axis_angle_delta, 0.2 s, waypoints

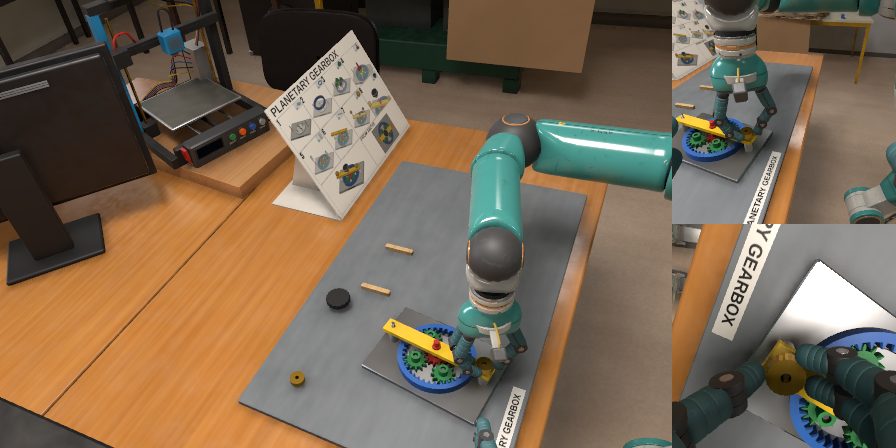R 437 -44 808, 0 1 -100, 98 22 0, 21, tips 0 -21 146, 12 15 146, -12 21 147. L 374 170 958, -4 -96 -26, -100 5 -5, 126, tips 0 75 145, 12 -74 147, -12 -74 147. Base. Camera 473 504 1575, 22 -73 -65, -97 -20 -12

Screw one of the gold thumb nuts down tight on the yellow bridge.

right position: 0.1 -0.1 0.8; rotation: -0.08 0.12 -0.99 0.4; gripper: 3.6; thumb: 0.0 -0.7 0.0; index: 0.0 1.3 0.1; middle: 0.0 0.5 0.0
left position: 0.0 0.0 0.0
base: 0.0 0.0 0.0
